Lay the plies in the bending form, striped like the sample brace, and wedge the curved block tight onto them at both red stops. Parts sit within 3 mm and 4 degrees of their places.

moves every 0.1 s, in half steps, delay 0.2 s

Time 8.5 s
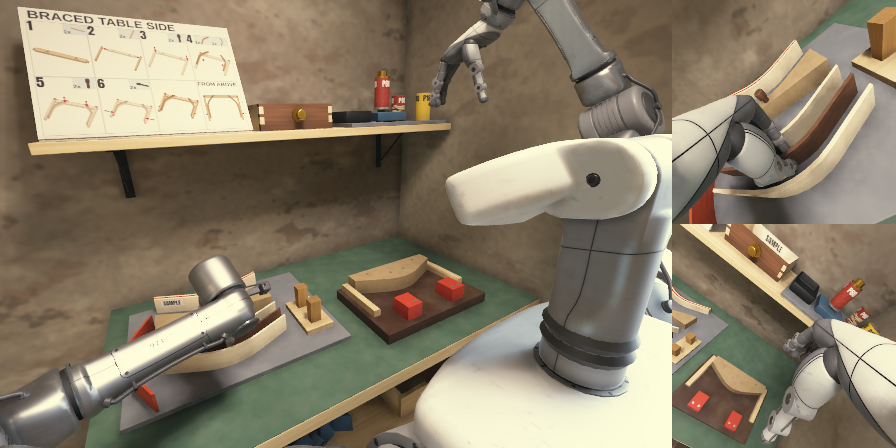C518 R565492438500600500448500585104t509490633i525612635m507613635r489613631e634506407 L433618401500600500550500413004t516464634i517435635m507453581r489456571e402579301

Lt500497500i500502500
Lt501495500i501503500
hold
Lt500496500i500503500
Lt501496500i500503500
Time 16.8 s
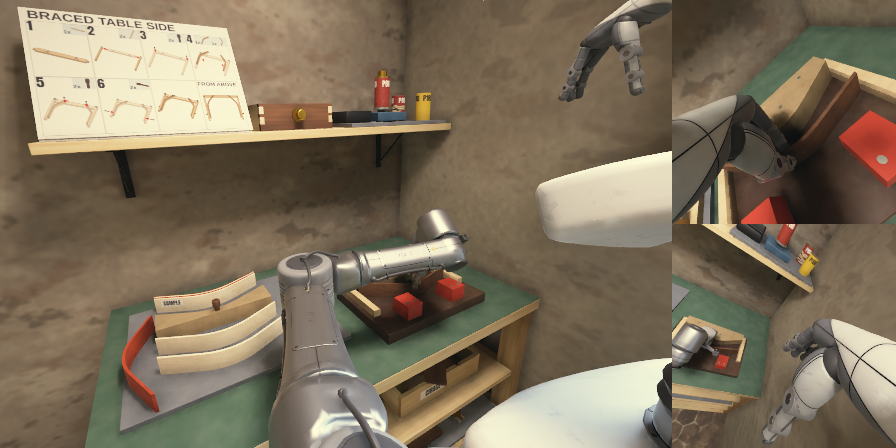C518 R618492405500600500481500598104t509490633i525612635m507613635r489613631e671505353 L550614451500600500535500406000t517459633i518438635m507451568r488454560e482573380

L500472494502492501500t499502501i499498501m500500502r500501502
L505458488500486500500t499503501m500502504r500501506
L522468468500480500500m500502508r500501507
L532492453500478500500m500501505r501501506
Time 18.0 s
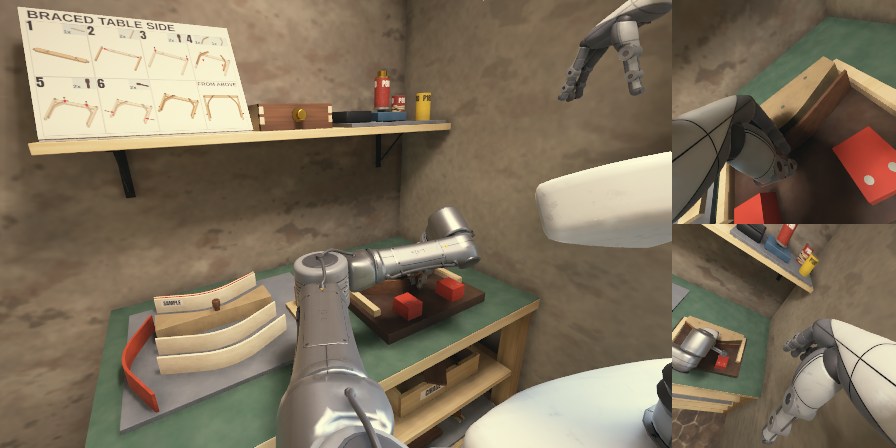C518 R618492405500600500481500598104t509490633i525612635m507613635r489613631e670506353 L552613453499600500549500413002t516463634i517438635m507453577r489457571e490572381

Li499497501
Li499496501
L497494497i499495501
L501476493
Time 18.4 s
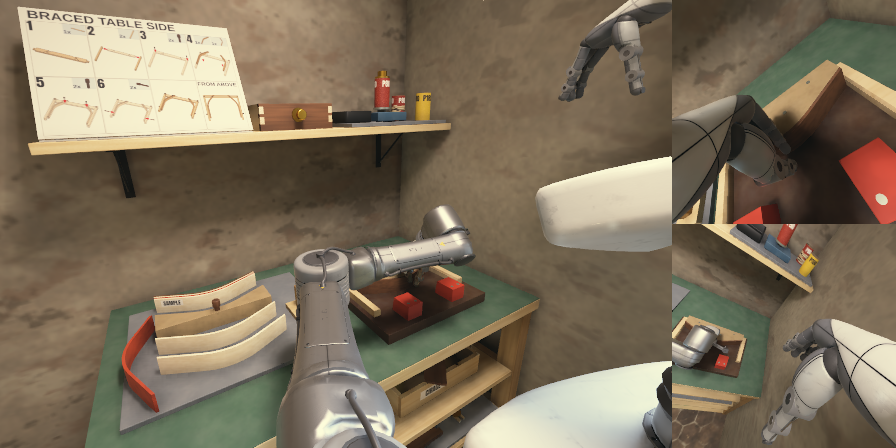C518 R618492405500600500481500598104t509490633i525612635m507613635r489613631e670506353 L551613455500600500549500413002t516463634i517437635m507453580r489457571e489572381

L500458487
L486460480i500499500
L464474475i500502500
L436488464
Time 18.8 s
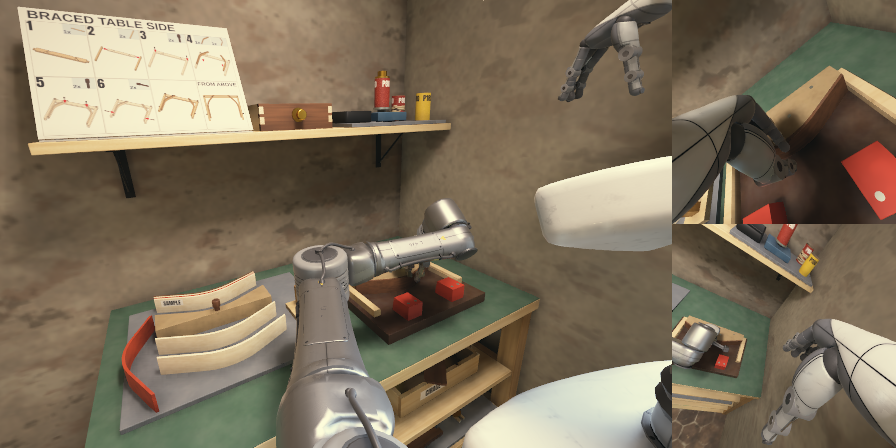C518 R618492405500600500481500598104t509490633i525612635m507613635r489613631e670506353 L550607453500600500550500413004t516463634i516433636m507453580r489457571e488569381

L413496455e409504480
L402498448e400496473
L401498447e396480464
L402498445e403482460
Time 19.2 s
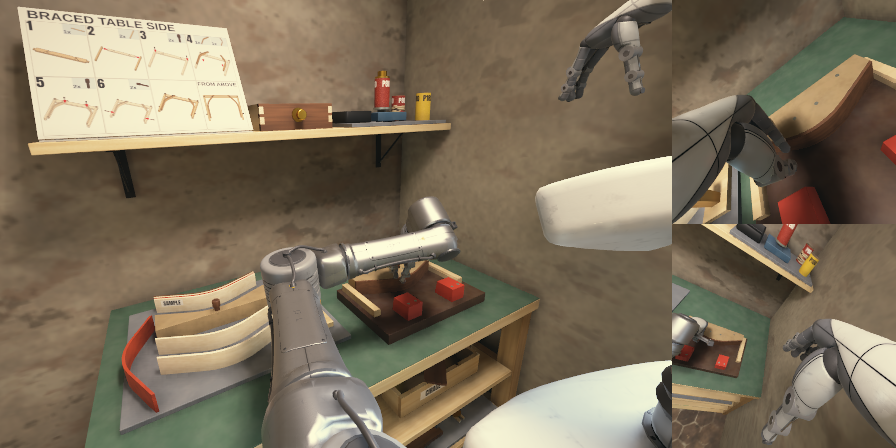C518 R617492405500600500481500598104t509490633i525612635m507613635r489613631e670506353 L534605444500600501550501413003t516463634i517435636m507453580r489457571e469569377

L401498447e405490454
L401500447e409502449
L399498448e412502443
L401500447e414500437
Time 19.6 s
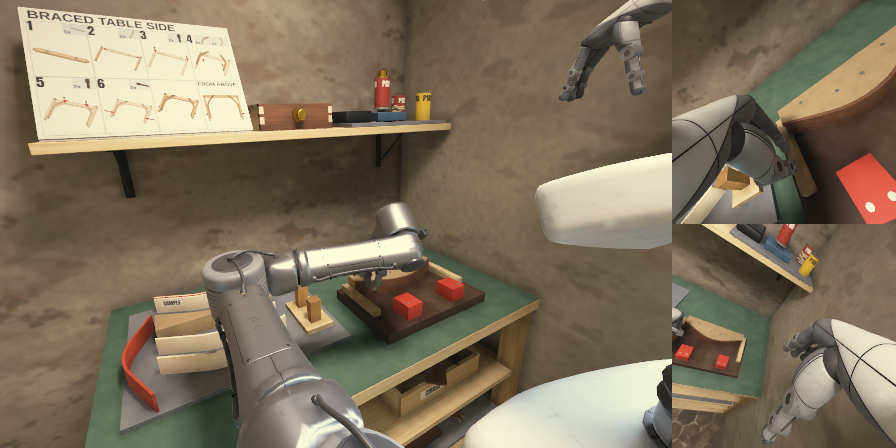C518 R618492405500600500481500598104t509490633i525612635m507613635r489613631e671506352 L514605433500600501549501413003t516463634i517435636m507453580r489457571e449567367

L401500447e421498433
L401498447e423498427
L401498447e424496420
L402498448e431490415
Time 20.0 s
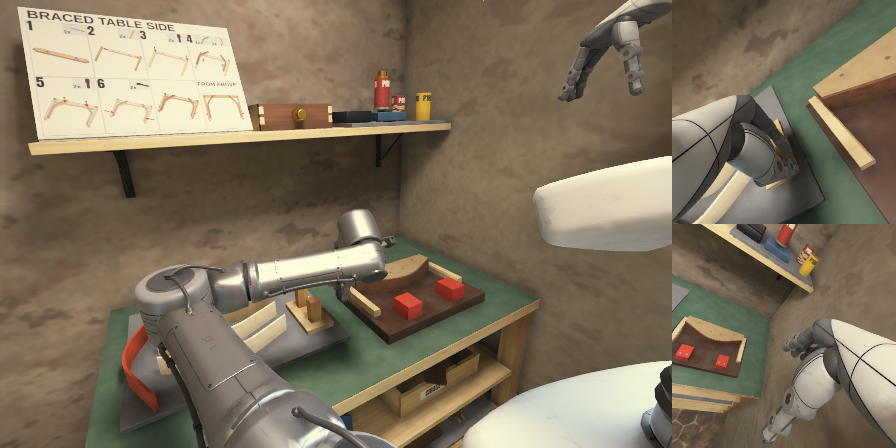C518 R618492405500600500481500598104t509490633i525612635m507613635r489613631e670506353 L493605423500600501550501413003t516463634i517435636m507453580r489457571e430567352

L402500448
L402498448499498502500
L402498448
L402498448e451492398
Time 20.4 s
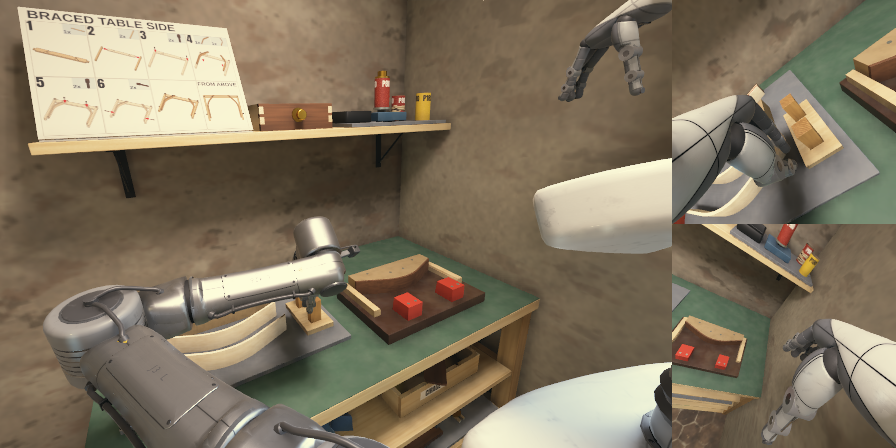C518 R617492405500600500481500598104t509490633i525612635m507613635r489613631e670506353 L472605412500600501550501413003t516463634i517435636m507453580r489457571e416565332

L402498448
L404498447
L408502448
L417510456
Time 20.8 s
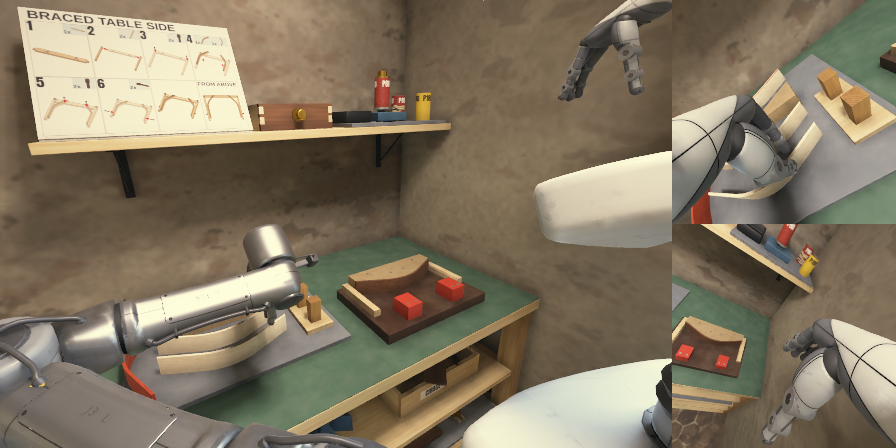C518 R617492405500600500481500598104t509490633i525612635m507613635r489613631e671506353 L452605401500600500550500413003t516463634i517435636m507453580r489457571e407561309

L430520464
L458528478
L483528489
L498516496
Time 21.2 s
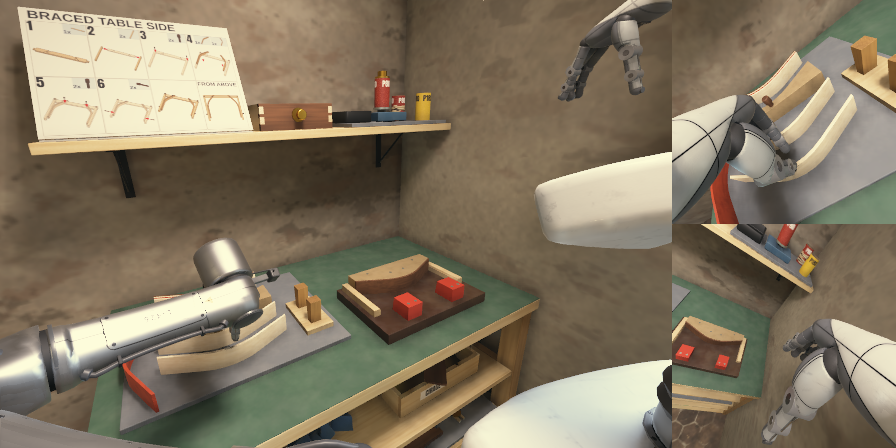C518 R617491405500600500481500598104t509490633i525612635m507613635r489613631e671506353 L437610393500600500550500413003t516463634i517435636m507453580r489457571e405557293

L501504498
hold
hold
L501514498
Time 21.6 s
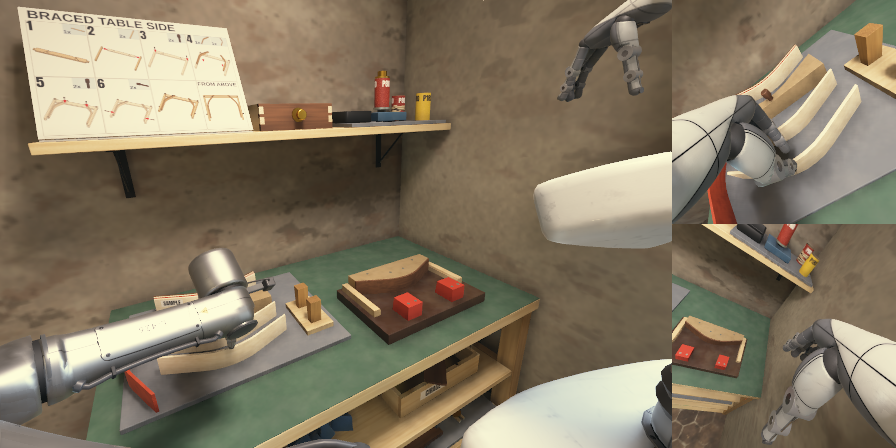C518 R617492405500600500481500598104t509490633i525612635m507613635r489613631e671506353 L437612393500600500550500413003t516463634i517435636m507453580r489457571e405558293

L501528498
L503532497
L503526497
L504514498
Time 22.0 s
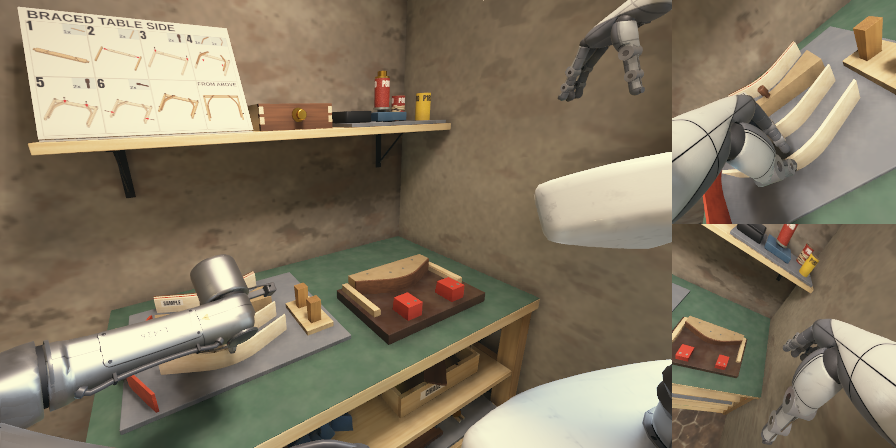C518 R617492405500600500481500598104t509490633i525612635m507613635r489613631e671506353 L437617393500600500550500413003t516463634i517435636m507453580r489457571e405560293

L501504498
hold
hold
Li501504499
Lt501497501i501507500
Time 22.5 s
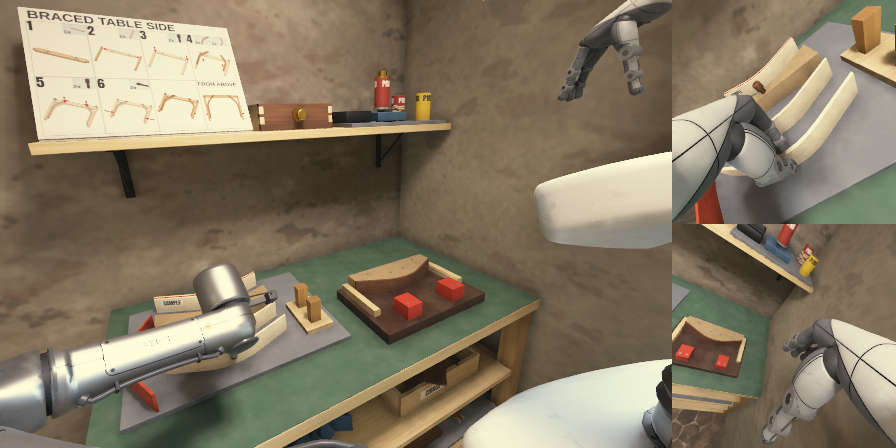C518 R617492405500600500481500598104t509490633i525612635m507613635r489613631e671506353 L437618393500600500550500413003t516463634i517435636m507453580r489457571e404561293

hold
Lt501496500i501505500
Lt501494500i501505499
Lt500498499i500504499
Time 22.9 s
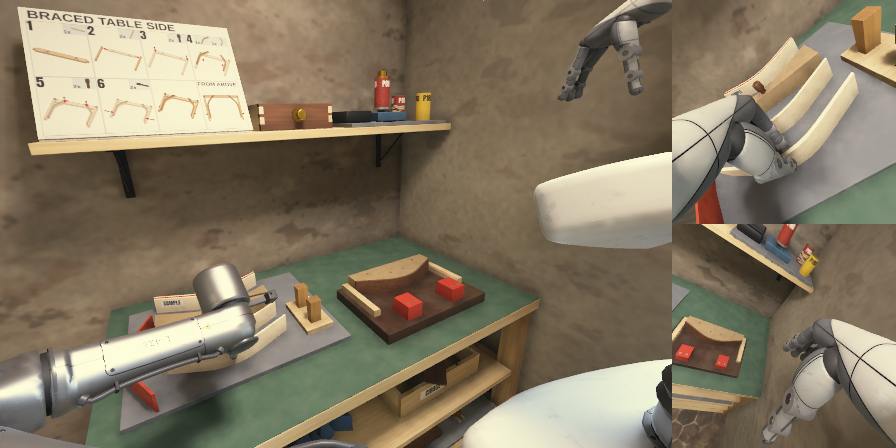C518 R617492405500600500481500598104t509490633i525612635m507613635r489613631e671506353 L437618393500600500550500414000t517461635i518441636m507453580r489457571e404561293

Lt502482493i503519492m500500499r500500499
Lt504468484i507534482m500500497r500500497
L501494498t506457476i510542473m500500496
L501476498t505458476i509541473r500500497
L503450500t505459476m500500497r500500497
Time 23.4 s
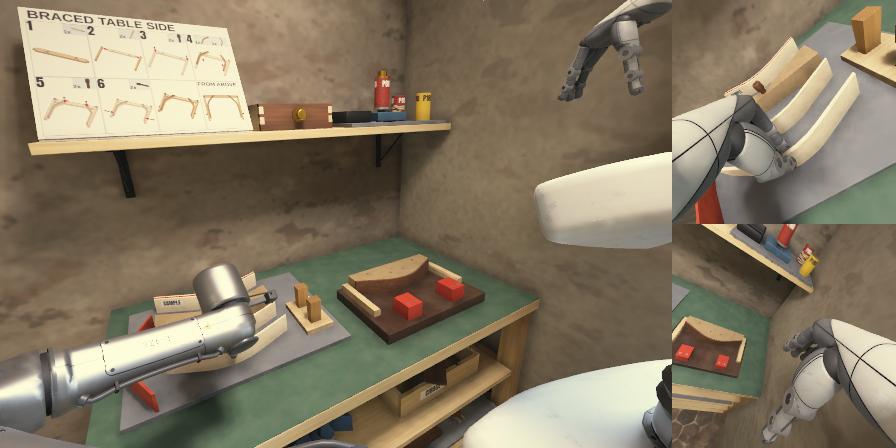C518 R617492405500600500481500598104t509490633i525612635m507613635r489613631e671506353 L437618393500600500550500414000t517459634i518443636m507453578r489457569e404561293

L509422502t505460477m500500497r500500497
L520404507t505460477m500500497r500500497
L547408522500498500500t505461478i509543472m500500497r500499497e509486555
L572428535t505461478m500500497r500499497e514498588
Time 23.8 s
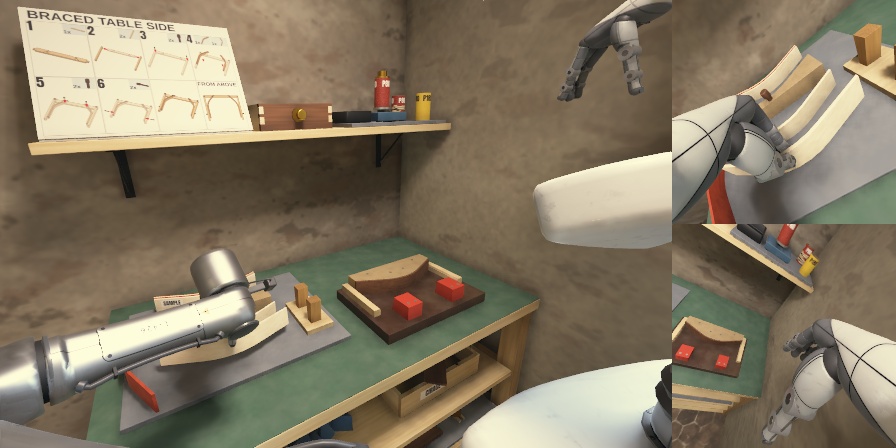C518 R617491405500600500481500598104t509490633i525612635m507613635r489613631e671506353 L438607394500600500550500414000t517457633i518442636m507453574r489457566e405556294

L590458545499496502500t505461478m500500497r500499497
L599482547499494502500t505461478m500500497r500499498
L602496550500494500500t505461478m500499498r500499498
L603498548500496500500t505461478m500499498r500498499
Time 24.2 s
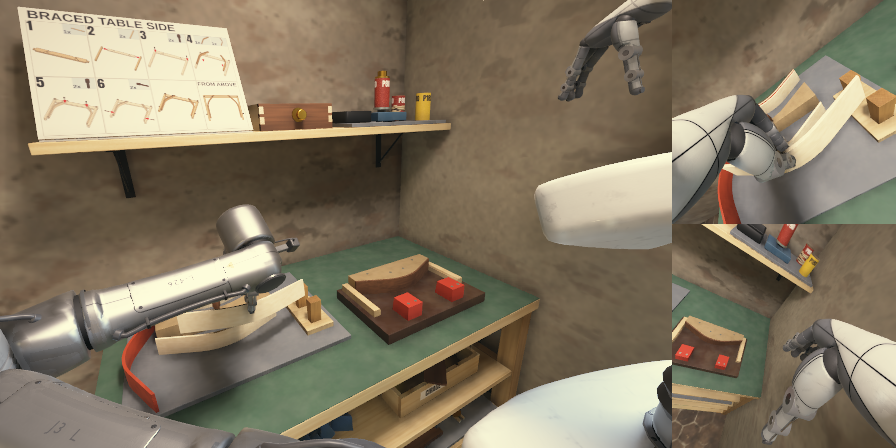C518 R617492405500600500481500598104t509490633i525612635m507613635r489613631e671506353 L454594402500600500552500415000t517457633i518442636m507453570r489455562e410558316

L603498548500496500500t505461478m500498499
L603498548500496500500t505461478e570498609
L602498550502496501500t505461478e573476596
L600496549502496501500t505461478e578458585
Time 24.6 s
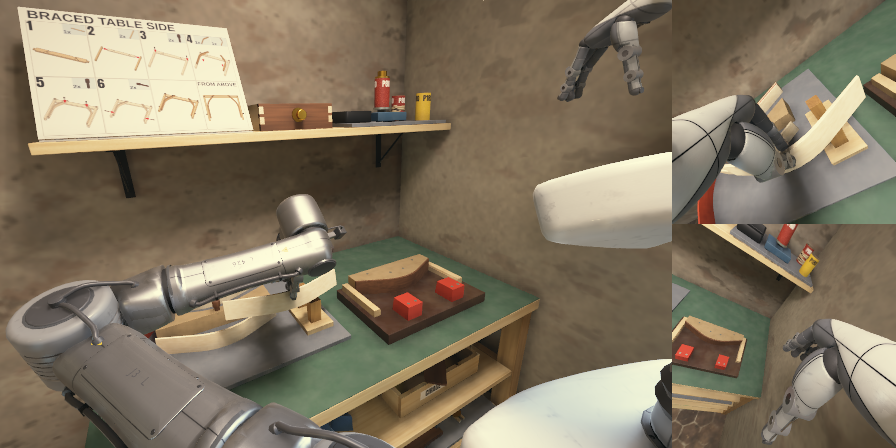C518 R617492405500600500481500598104t509490633i525612635m507613635r489613631e671506353 L478594414500600499556499417000t517457633i518442636m507451568r489453560e422561340

L602496547500496500500t505461478e584458580
L602498547500496500500t505461478e590460574
L600498549501496498500t505461478e590466567
L598498549503496500500t505461478e597478565
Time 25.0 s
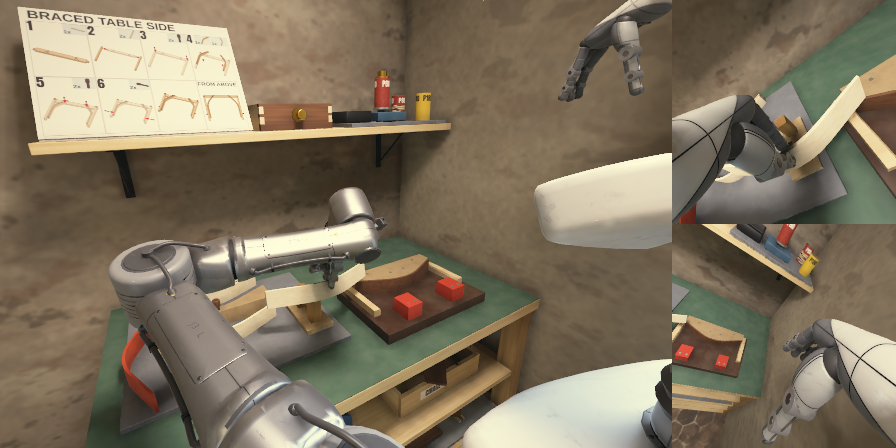C518 R617492405500600500481500598104t509490633i525612635m507613635r489613631e671506352 L499594425499600498559499419000t517457633i518442636m507451568r489453560e439552358

L599498547503496500500t505461478
L600498549501496498500t505461478e606486554
L600500549500496500500t505461478e610476544
L600496549503496500500t505461478e614484539
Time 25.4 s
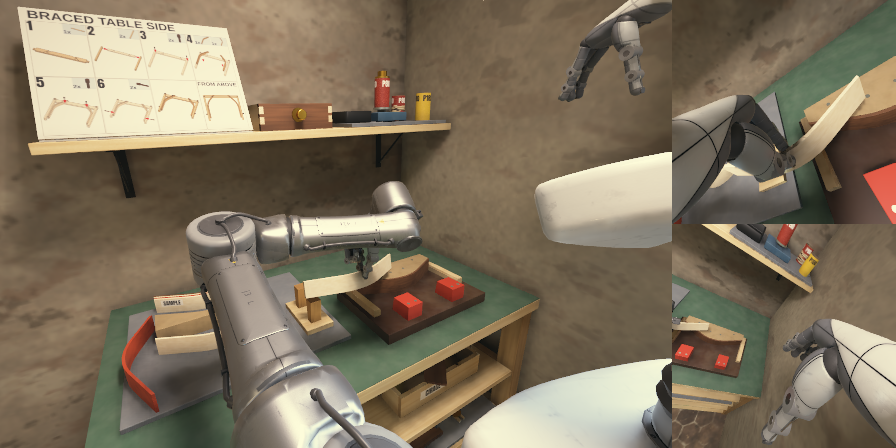C518 R618492405500600500481500598104t509490633i525612635m507613635r489613631e671506352 L518594435498600498561500421000t517457633i518442636m507451568r489453560e460547370

L599496547503496500500t504461478i509543471e615500535
L596500548501496498500t504461478e619510530
L590504545501496498500t504461478e615516522
L577510539503496500500t504461478e603520514
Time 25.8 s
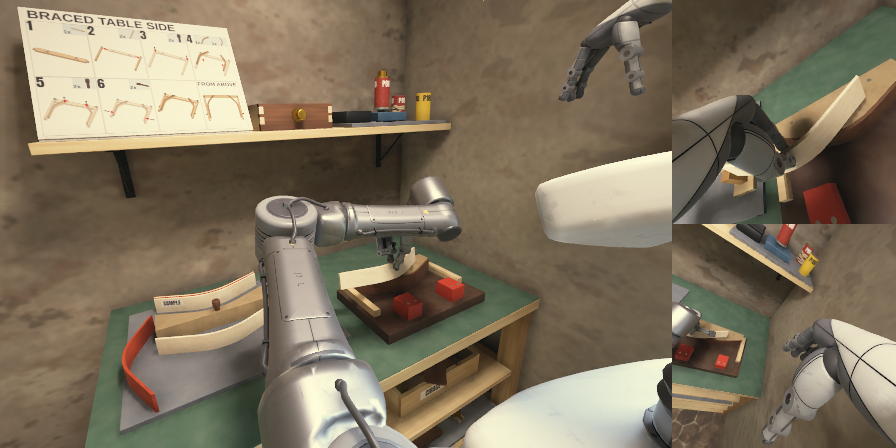C518 R618492405500600500481500598104t509490633i525612635m507613635r489613631e671505352 L542594447498600498564500423000t517457633i518442636m507451568r489453560e485545377

L547520525t504462478e566522509
L521526510t504462478
L502518501t504462478
Lt504462479
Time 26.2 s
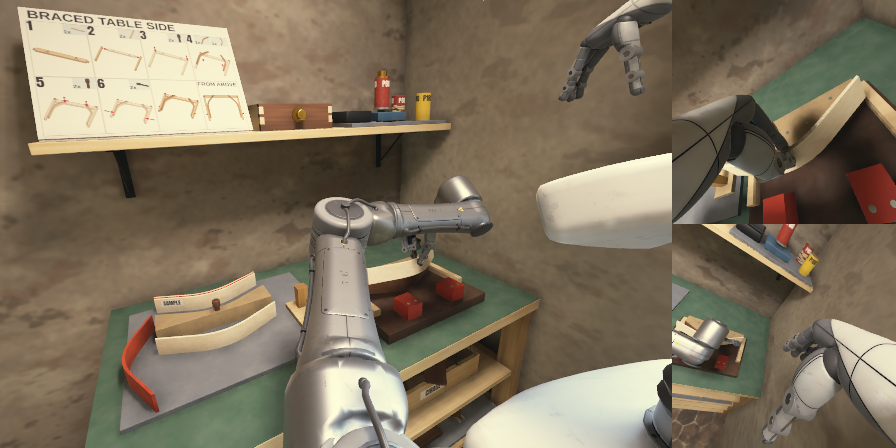C518 R618492405500600500481500598104t509490633i525612635m507613635r489613631e670505353 L554598453497600498565501424000t517457633i518442636m507451568r489453560e500549379

Lt504462479
Lt504462479
L500500497t504462479
L500514500497496503500t504462479
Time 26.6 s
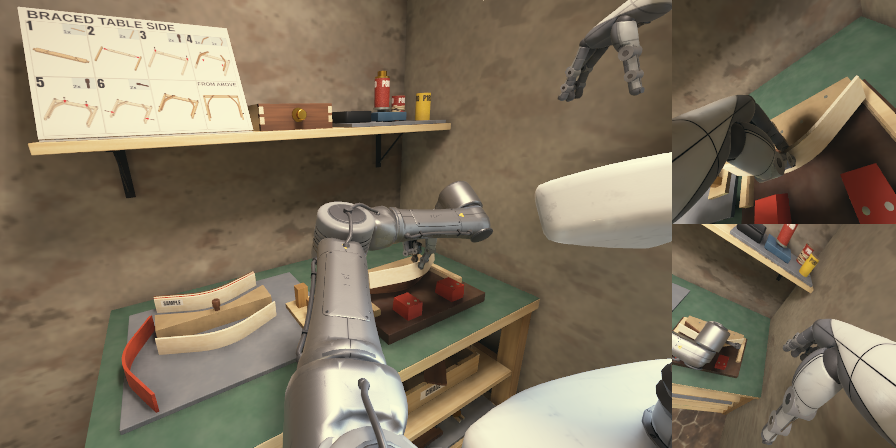C518 R618492405500600500481500598104t509490633i525612635m507613635r489613631e671505353 L554599453498600499565501424000t517457633i518442636m507451568r489453560e499549380

L499530502496494505500t504462479
L500534503495494506500t504462479
L500532503496494505500t504462479
L503528500t504462479
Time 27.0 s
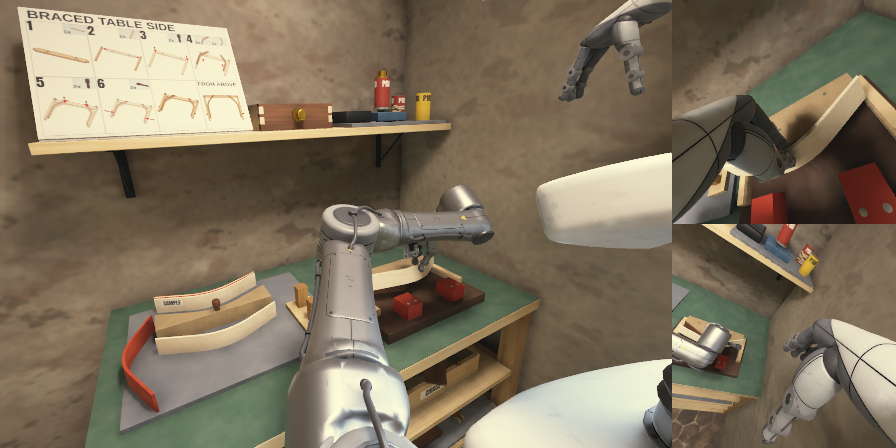C518 R618492405500600500481500598104t509490633i525612635m507613635r489613631e671505353 L554604454495600496568500426000t517457633i518442636m507451568r489453560e503553380

L503524500503498497500t504462479
L500522497505500494500t504462479
L494520495505500494500t504462479
L492518494505500494500t504462479
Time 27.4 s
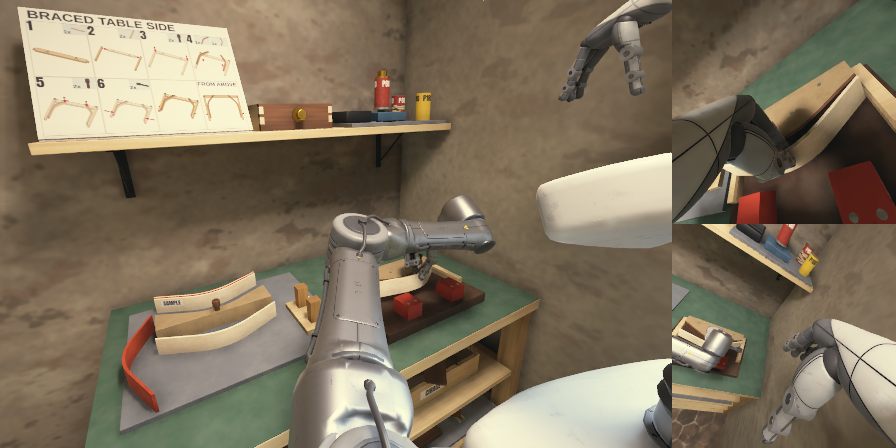C518 R618492405500600500481500598104t509490633i525612635m507613635r489613631e671505353 L555610454496600496569500428000t517457633i518442636m507451568r489453560e504556381

L495516493505500494500t504462479i510544470
L497510495t504462479
Lt504461479i509543471
Lt504461478
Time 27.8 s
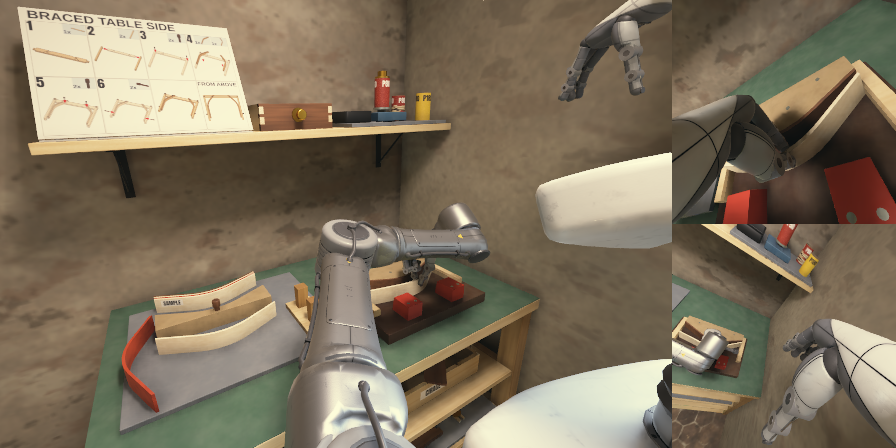C518 R618492405500600500481500598104t509490633i525612635m507613635r489613631e671505353 L554614454499600500569500428000t517458634i518443636m507451568r489453560e500559381

Lt504461478
Lt503469485i507534481
Lt501489496i502512495
Lt500501500i500499500
hold
Li500499500
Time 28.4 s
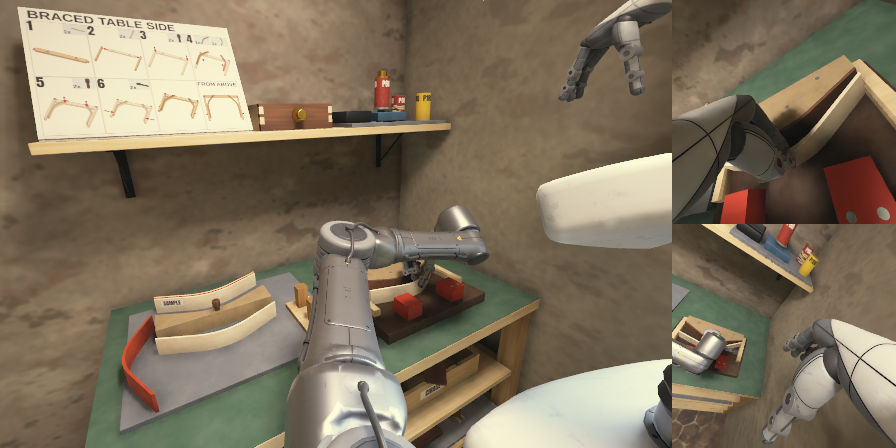C518 R618492405500600500481500598104t509490633i525612635m507613635r489613631e671505353 L554614454499600500569500428000t517459634i518443636m507451568r489453560e500559381

Lt500500499
Lt500502499i500498499
Lt499505500i499494499m500501503r500501503
Lt499505500i499493499m500501504r500501506
Lt500502501i499495501m500502508
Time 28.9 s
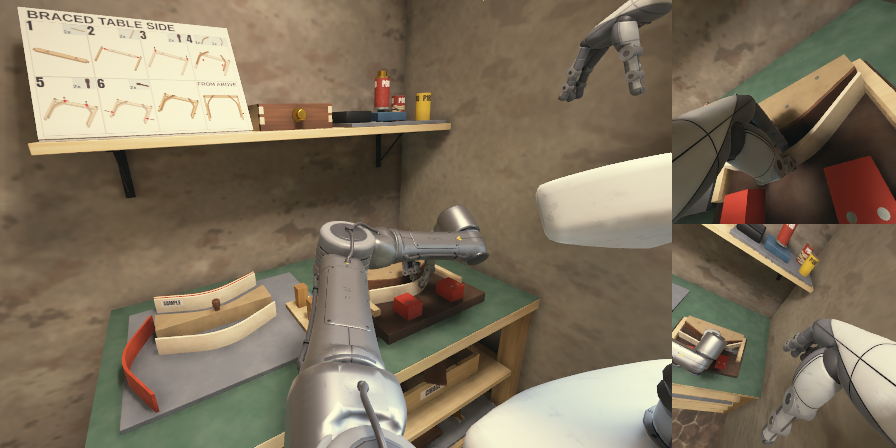C518 R618492405500600500481500598104t509490633i525612635m507613635r489613631e671505353 L554614454499600499569500428001t516463633i518439635m507451569r489454561e500559381

L500494497500502500500i499499501m499500505r500501506
L500474497501510498500m499501507r500502505e494480498
L501456493501518498500t500499500i500501500m500501504r500502504
L505464478501520498500m500501504
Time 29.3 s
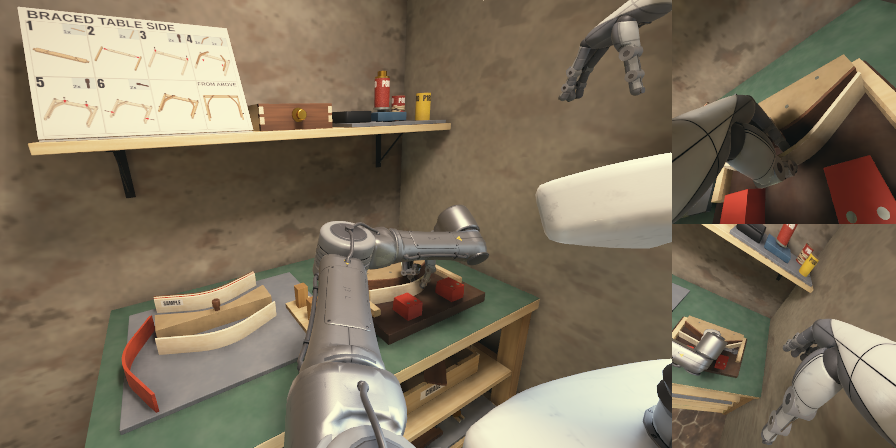C518 R618492405500600500481500598104t509490633i525612635m507613635r489613631e671505353 L554613454499600499568500427005t516465634i517434636m507453575r489455568e499557381

L512486468500522500500m500500502
L515498463500522500500r500500501
L514502465500520500500
L509518474498512499500
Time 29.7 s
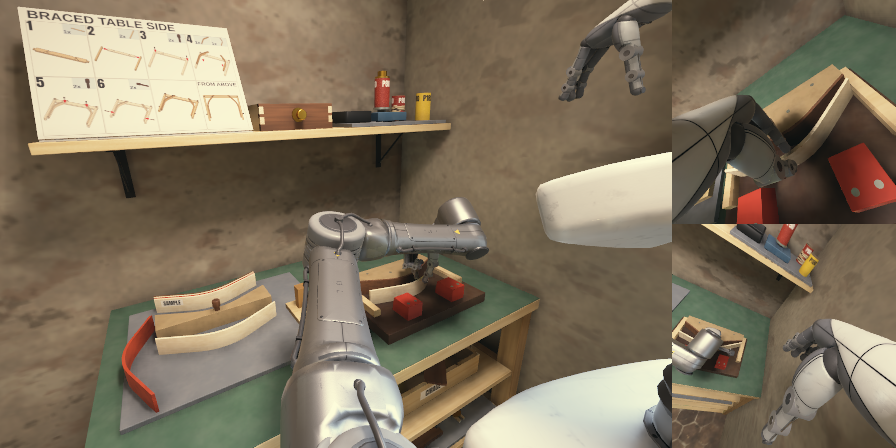C518 R618492405500600500481500598104t509490633i525612635m507613635r489613631e671505353 L556608449500600500556500417004t516464634i517435636m507454580r489457571e493553380

L499532489
L481526513
L469508534
L465498538
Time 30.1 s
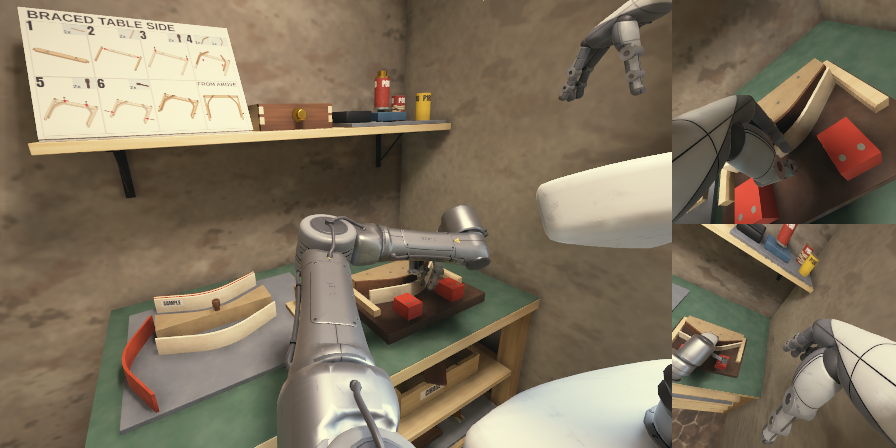C518 R618492405500600500481500598104t509490633i525612635m507613635r489613631e671505353 L557613447500600500550500413004t516464634i517435636m507453580r489457572e491557380

L473498532e500500500
L486498517
L495496503
Li499496500
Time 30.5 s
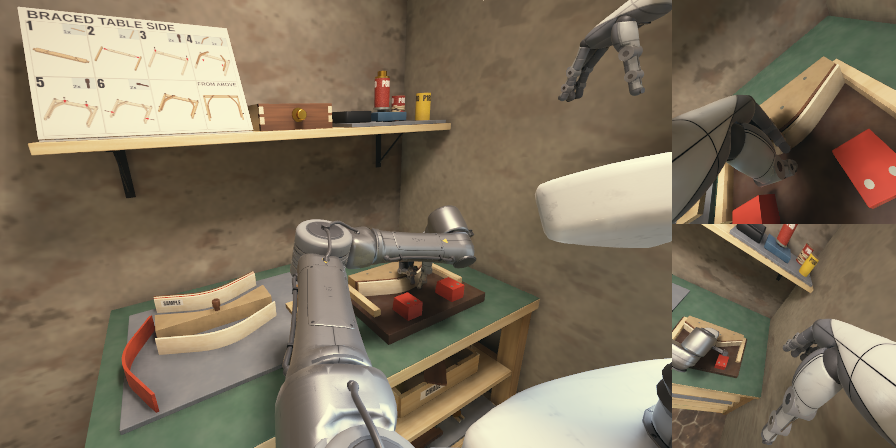C518 R617492405500600500481500598104t509490633i525612635m507613635r489613631e671505353 L552613453500600499550499413002t516464634i517438635m507453580r489457572e489556380

hold
L497496497i499495501
L501478493
L503458487i499494501
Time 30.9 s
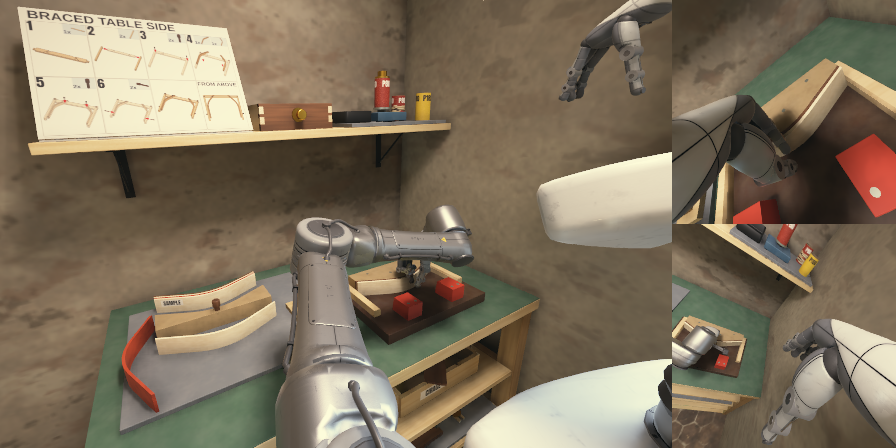C518 R618492405500600500481500598104t509490633i525612635m507613635r489613631e671505353 L552612453500600500550500413003t516464634i517437635m507453581r489457572e489556380

L496448486i500498500
L480450486500502500500i500501500
L452464480500512500500
L425482471500522500500e408488479
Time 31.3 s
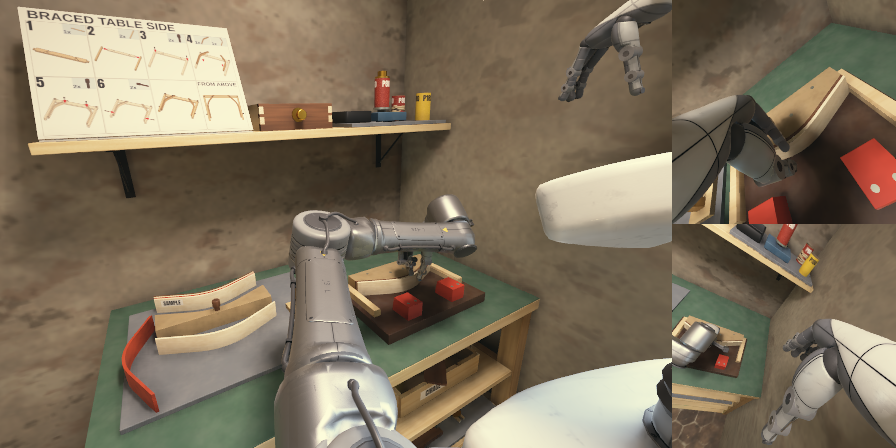C518 R618492405500600500481500598104t509490633i525612635m507613635r489613631e671505353 L549602451500600500549500413005t516464634i517434636m507453580r489457572e487551379

L405494464500526500500i500501500e385492468
L395496460500528500500
L392498458498528499500
L392498458498528499500
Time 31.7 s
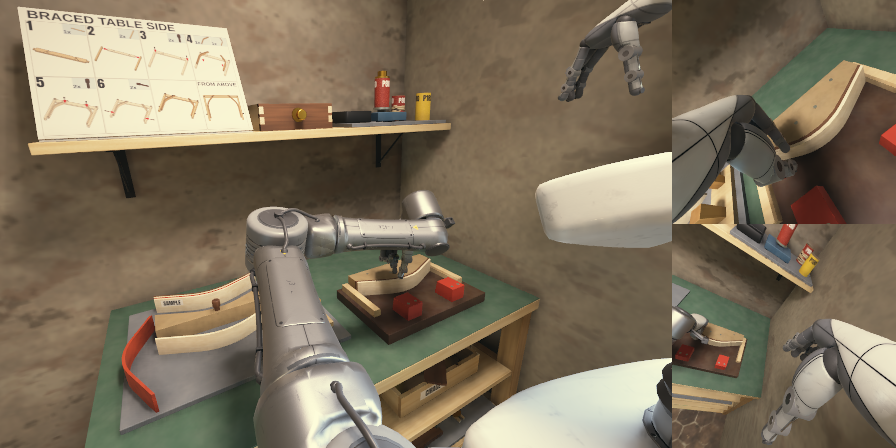C518 R617492405500600500481500598104t509490633i525612635m507613635r489613631e671505353 L530601444500600501531501405004t516464634i517435636m507453580r489457572e464550372

L393500459498528499500e390504432
L393500459500528500500
L392498458500528500500
L392500458497528500500
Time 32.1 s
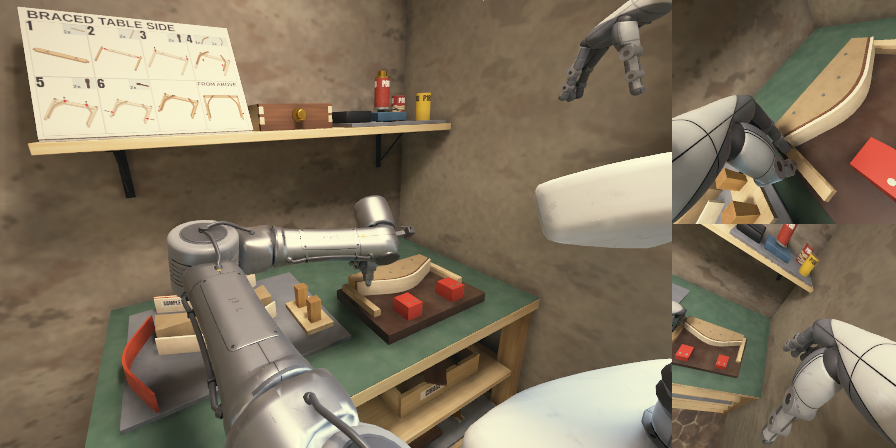C518 R618492405500600500481500598104t509490633i525612635m507613635r489613631e671506352 L510601436500600501513501401004t516464634i517435636m507453580r489457572e440550358

L390498459497526500500
L392498460498526499500e429494405
L393498459498528499500
L394500457500528500500
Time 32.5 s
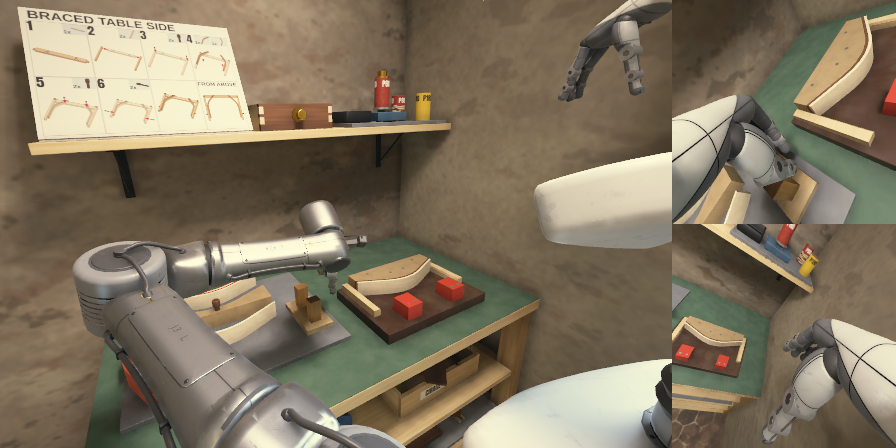C518 R617492405500600500481500598104t509490633i525612635m507613635r489613631e671506353 L485601427500600500491500400004t516464634i517435636m507453580r489457572e422551338

L395498460500528500500
L393498459500528500500
L395498460500528500500
L395498460499528502500
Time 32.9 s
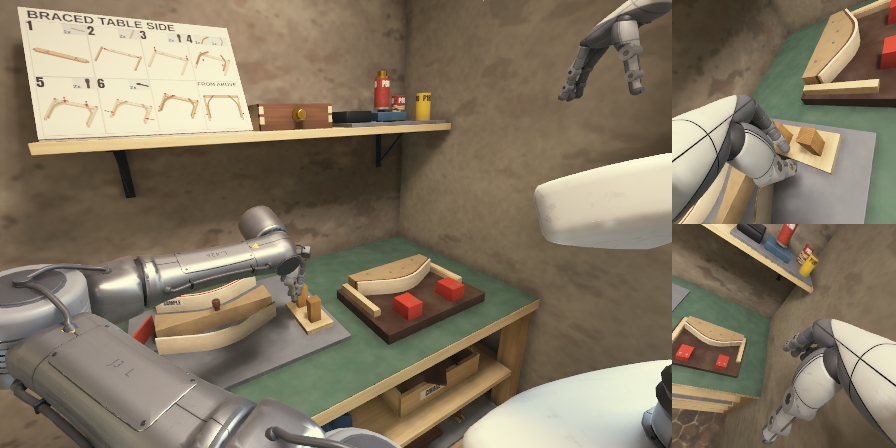C518 R617492405500600500481500598104t509490633i525612635m507613635r489613631e671506353 L462601418500600501471501404004t516464634i517435636m507453580r489457572e412550318

L395498460497528500500
L395498460500528500500e490492450
L394498457500528500500
L396496459499528502500
